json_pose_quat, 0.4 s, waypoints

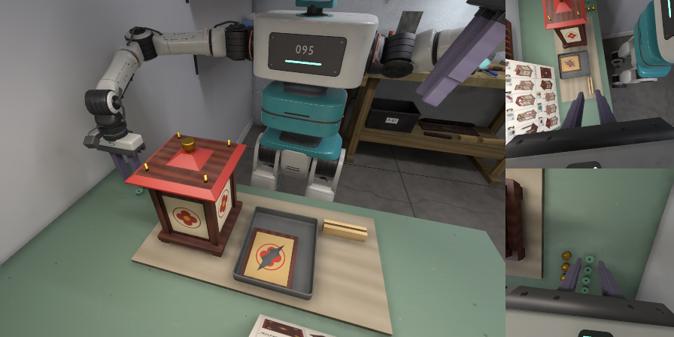R 457 -430 57, 0 0 -100, 10 -99 0, 40. L 374 258 409, 3 -31 -95, -99 -11 0, 28. Base. Camera 840 122 552, -73 -28 -62, -37 93 1
{"right": {"position": [0.457, -0.430, 0.057], "rotation": [0.001, 0.999, 0.052, 0.001], "gripper": 0.040}, "left": {"position": [0.374, 0.258, 0.409], "rotation": [0.105, 0.736, -0.658, 0.117], "gripper": 0.028}, "base": [0.000, 0.000, 0.000]}

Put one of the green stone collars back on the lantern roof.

{"right": {"position": [0.456, -0.430, 0.031], "rotation": [0.001, 0.999, 0.055, 0.001], "gripper": 0.034}}
